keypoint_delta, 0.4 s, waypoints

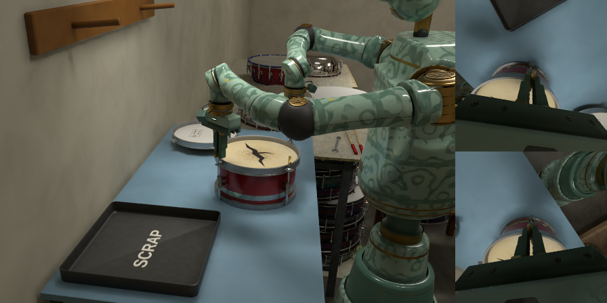R 213 489 1318, 1 100 1, 82 0 -58, 7. L -11 489 1150, 0 100 1, -68 -1 73, 7. Base. Camera 649, 1 39 92, 100 -2 0

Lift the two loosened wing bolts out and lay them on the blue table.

R500500498501501481496501518 L500501499500499480503499523 B500500500
